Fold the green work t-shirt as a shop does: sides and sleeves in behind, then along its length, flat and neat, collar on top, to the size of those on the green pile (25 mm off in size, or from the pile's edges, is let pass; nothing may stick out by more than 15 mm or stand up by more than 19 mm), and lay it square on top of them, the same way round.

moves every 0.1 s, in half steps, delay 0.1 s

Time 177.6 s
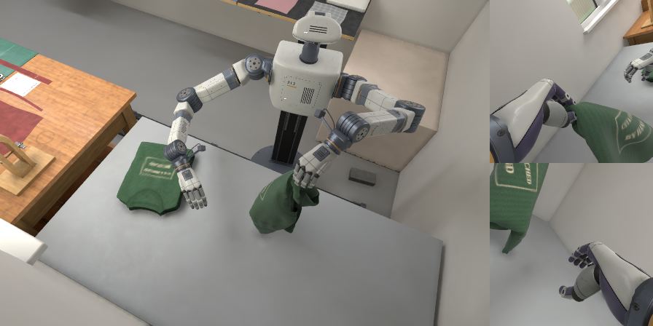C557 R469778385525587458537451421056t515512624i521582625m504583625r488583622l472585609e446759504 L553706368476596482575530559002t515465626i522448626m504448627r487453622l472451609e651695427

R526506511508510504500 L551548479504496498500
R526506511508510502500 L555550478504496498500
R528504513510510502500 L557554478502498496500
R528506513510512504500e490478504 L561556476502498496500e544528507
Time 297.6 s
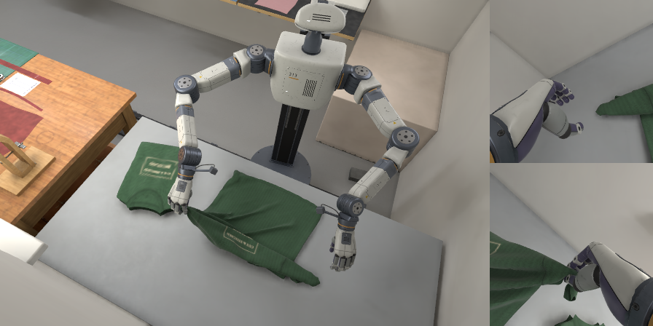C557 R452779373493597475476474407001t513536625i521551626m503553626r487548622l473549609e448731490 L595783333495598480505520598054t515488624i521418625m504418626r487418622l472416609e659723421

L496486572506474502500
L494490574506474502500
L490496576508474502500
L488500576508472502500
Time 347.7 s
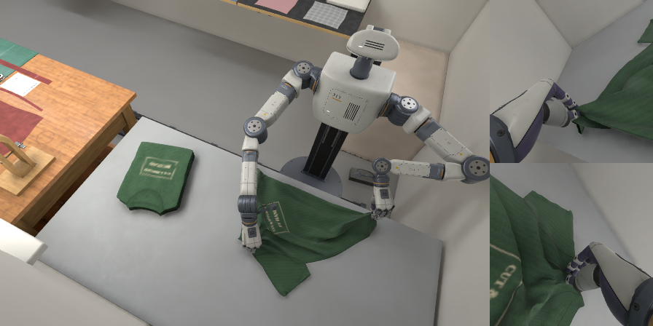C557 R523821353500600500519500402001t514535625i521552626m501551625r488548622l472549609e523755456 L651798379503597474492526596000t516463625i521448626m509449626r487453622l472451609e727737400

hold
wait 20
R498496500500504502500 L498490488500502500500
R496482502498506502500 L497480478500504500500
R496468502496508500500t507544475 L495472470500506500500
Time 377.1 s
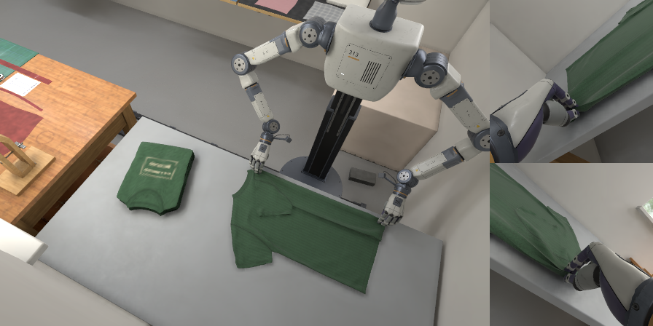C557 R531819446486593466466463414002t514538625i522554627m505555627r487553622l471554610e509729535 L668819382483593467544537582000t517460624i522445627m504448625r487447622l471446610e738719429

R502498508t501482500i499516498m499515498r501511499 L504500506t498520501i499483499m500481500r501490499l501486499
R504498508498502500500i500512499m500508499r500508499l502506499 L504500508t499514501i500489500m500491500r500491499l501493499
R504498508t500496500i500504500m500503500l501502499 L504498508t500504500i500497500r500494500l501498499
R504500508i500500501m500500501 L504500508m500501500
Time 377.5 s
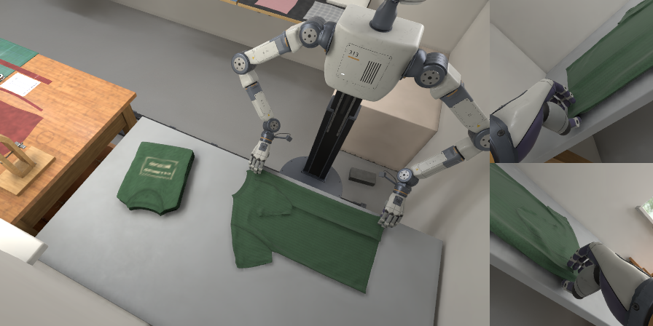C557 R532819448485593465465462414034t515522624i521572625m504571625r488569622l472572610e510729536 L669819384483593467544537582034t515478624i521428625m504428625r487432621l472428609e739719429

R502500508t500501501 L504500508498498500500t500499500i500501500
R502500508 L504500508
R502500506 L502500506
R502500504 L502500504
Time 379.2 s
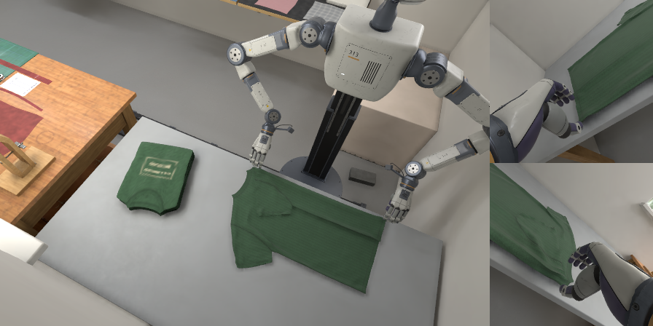C557 R533806452490596475464473411051t515514625i521580626m504580625r487579622l472581609e503719539 L672806387487596477545527585050t515486624i521421625m504420625r487420622l472418609e744705427

R491462478504502498500e486478486 L489462480504500498500
R489456470504502498500 L485456470504498498500
R487448464506502498500 L481448465506498498500
R483440458506502498500 L479440463506498498500
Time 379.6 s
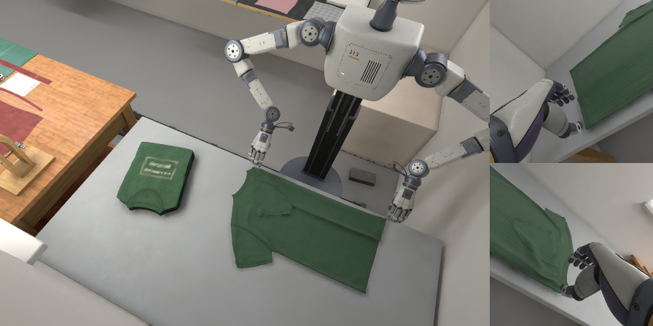C557 R531798447491597478462477410051t515514625i521580626m504580625r487579622l472581609e500714537 L669798382489597479545523586050t515486624i521421625m504420625r487420622l472418609e745699425

R483438458506502498500 L479438461506498498500
R483436456506504498500 L477436459506498498500
R485436456506504498500 L477436459506496496500
R485438458506502498500 L479438461506496496500
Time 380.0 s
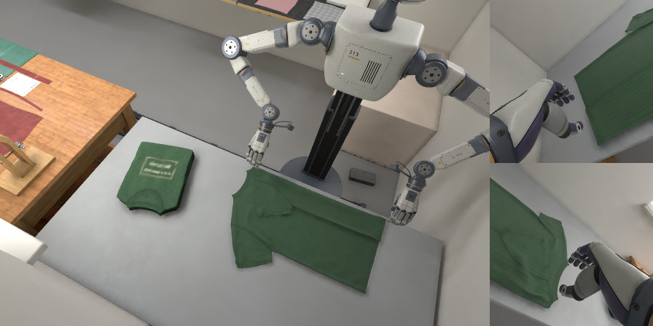C557 R528785439492598483460481410051t515514625i521580626m504580625r487579622l472581609e497710533 L665785374491598484544519588050t515486624i521421625m504420625r487420622l472418609e745694422

R485442460506502498500 L481444465506498498500
R485452466506502498500 L483452470506498498500
R489460472504502498500e491484478 L485460474
R494476484 L490476484
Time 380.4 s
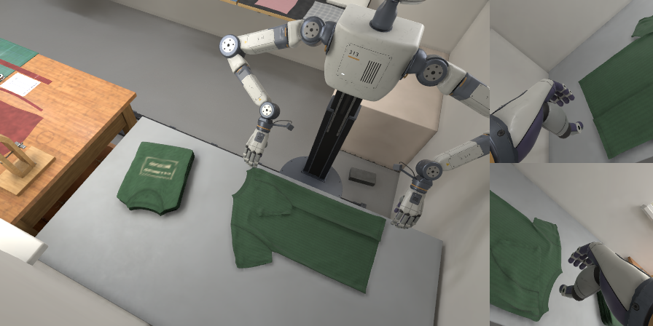C557 R525774431494599487459486410051t515514625i521580626m504580625r487579622l472581609e495706528 L661774368494599488542514589050t515486624i521421625m504420625r487420622l472418609e744692421

hold
L500498500
hold
hold
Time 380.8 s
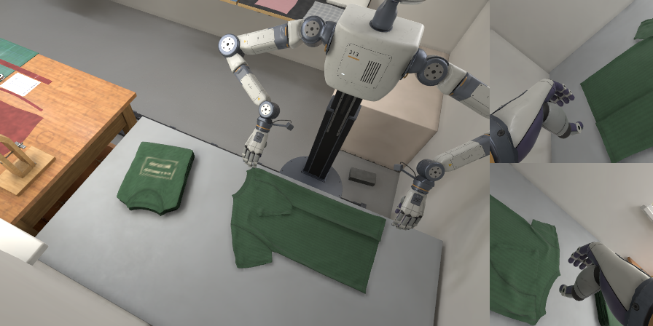C557 R524772430494599487458486410051t515514625i521580626m504580625r487579622l472581609e495706528 L660772366494599488542514590050t515486624i521421625m504420625r487420622l472418609e744691420

hold
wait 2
R500498500e498502498 Le500500498
Re498504500
Re498506500 Le502504500
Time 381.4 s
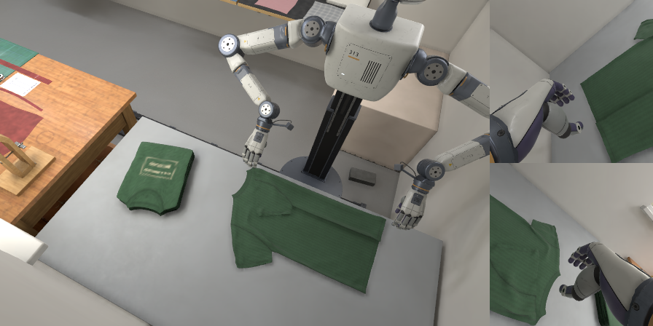C557 R524772430494599487458486410051t515514625i521580626m504580625r487579622l472581609e495706528 L660772366494599487542514589050t515486624i521421625m504420625r487420622l472418609e744692420

Re498508502 Le502506502
R500500500e498512502 Le504510504
Re496514502 Le504510504
Re496514502 Le504512504
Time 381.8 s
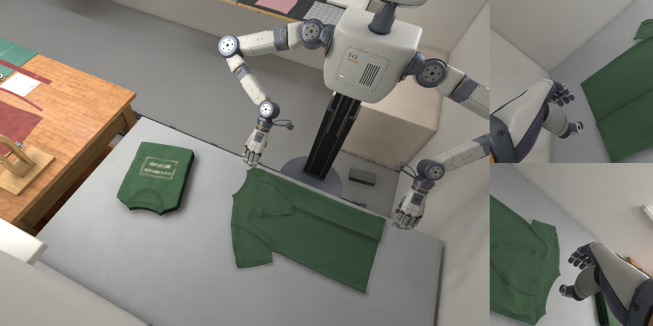C557 R524772430494599487458486410051t515514625i521580626m504580625r487579622l472581609e494708528 L660772366494599487542514590050t515486624i521421625m504420625r487420622l472418609e745693421

Re496516502 Le506514504
Re496518502 L500498500e506516506
Re496522502 Le506518506
R500498500e496522502 Le506520508
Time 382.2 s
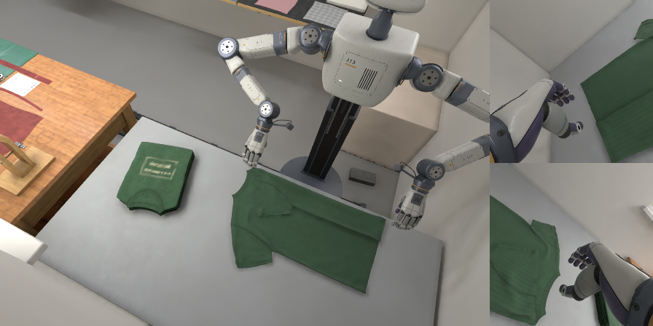C557 R524772430494599487458486410051t515514625i521580626m504580625r487579622l472581609e494712528 L660772366494599487542514590050t515486624i521421625m504420625r487420622l472418609e746696422

Re496524502 Le506524508
Re496526502 Le506524508
Re496528502 Le506526508
Re496528500 Le506528508
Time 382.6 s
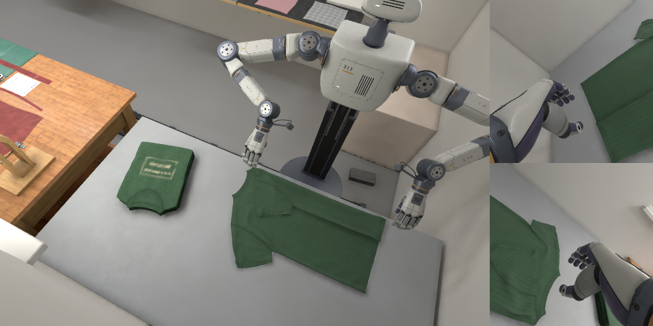C557 R524772430494599487458486410051t515514625i521580626m504580625r487579622l472581609e493717529 L660772366494599487542514590050t515486624i521421625m504420625r487420622l472418609e748701423

Re496528500 Le506530508
Re496530500 Le506530508
Re498530500 Le504530508
Re498530498 Le504530508
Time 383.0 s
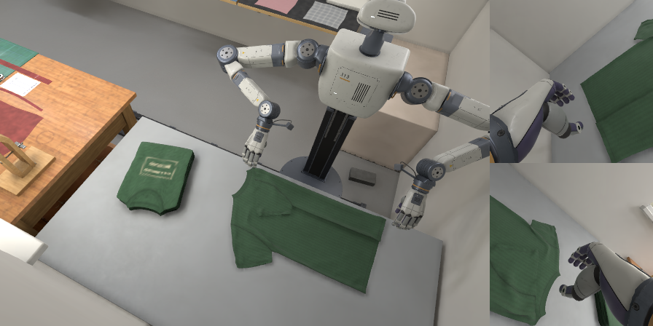C557 R524772430494599487458486410051t515514625i521580626m504580625r487579622l472581609e492723529 L660772366494599488542514590050t515486624i521421625m504420625r487420622l472418609e749707425

Re498530498 Le504532506
Re498530498 Le504532506
Re498528496 Le502532506
Re498528496 Le502534506
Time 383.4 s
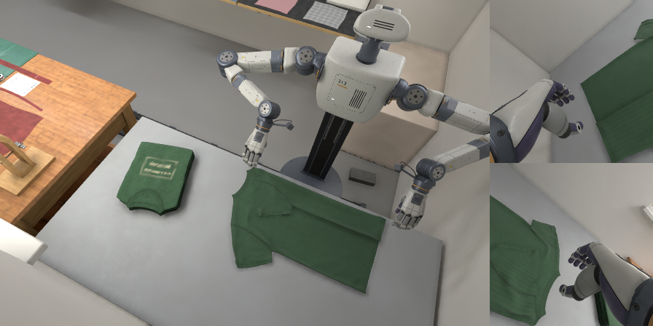C557 R524772430494599487458486410051t515514625i521580626m504580625r487579622l472581609e491729529 L660772366494599487542514590050t515486624i521421625m504420625r487420622l472418609e750714427

Re498530496 Le502536504
Re498530496 Le502536504
Re498528494 Le502534504
Re498528494 Le500536502
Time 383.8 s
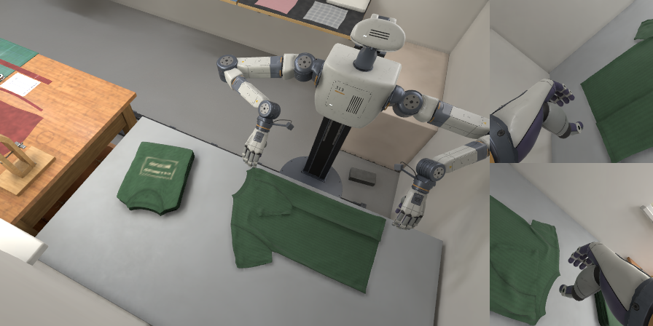C557 R524772430494599487458486410051t515514625i521580626m504580625r487579622l472581609e491735528 L660772366494599487542514590050t515486624i521421625m504420625r487420622l472418609e750721428

Re498530492 Le500538502
Re498532492 Le500542500
Re498532490 L500502500e500544498
Re498532490 Le498544498
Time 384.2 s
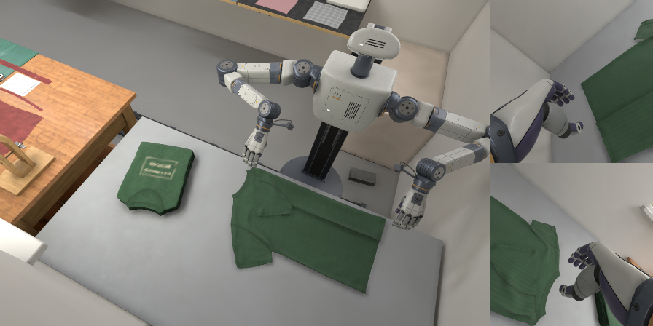C557 R524772430494599487458486410051t515514625i521580626m504580625r487579622l472581609e490742527 L660772366494599488542514590050t515486624i521421625m504420625r487420622l472418609e750729428

R500502500e498530490 Le498542496
Re498526490 Le498536496
Re500522492 Le498532496
Re500518492 Le498526496
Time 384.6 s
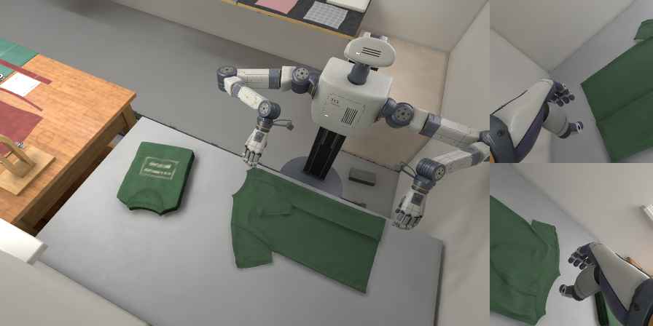C557 R524772430494599487458486410051t515514625i521580626m504580625r487579622l472581609e490747525 L660772366494599487542514590050t515486624i521421625m504420625r487420622l472418609e750737428

Re500516494 Le498524496
L500502500
Re500510496 Le498516496
hold
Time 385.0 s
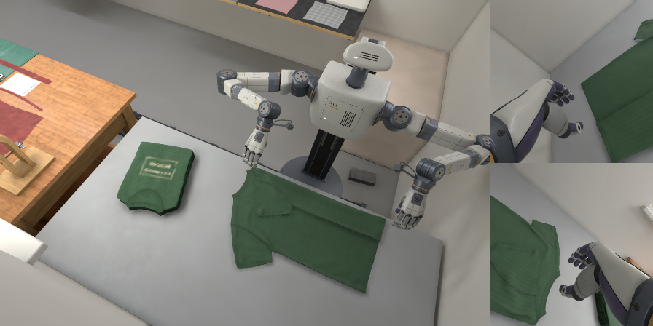C557 R524772430494599487458486410051t515514625i521580626m504580625r487579622l472581609e490750524 L660772366494599488542514589050t515486624i521421625m504420625r487420622l472418609e750741427

R500502500
hold
hold
hold
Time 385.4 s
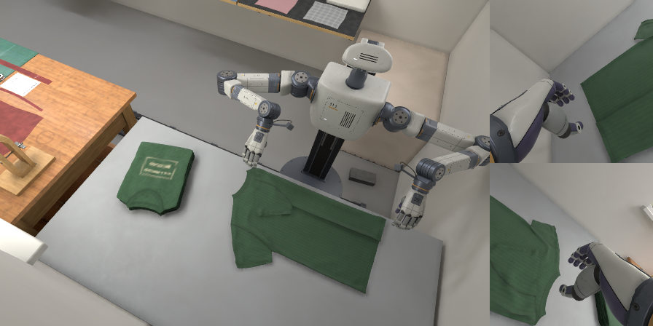C557 R524772430494599487458486410051t515514625i521580626m504580625r487579622l472581609e490750524 L660772366494599488542514590050t515486624i521421625m504420625r487420622l472418609e750741427

hold
B500502500
B499504500
B499506500
B500508500
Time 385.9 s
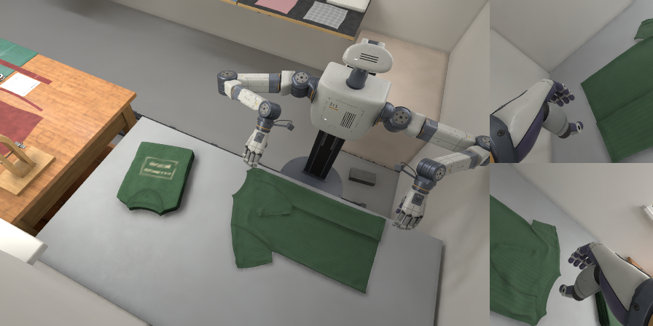C557 R526772430494599487458486410051t515514625i521580626m504580625r487579622l472581609e491750524 L662772366494599487542514590050t515486624i521421625m504420625r487420622l472418609e751741426

B500510500
B500510500
B500509500
B500508500
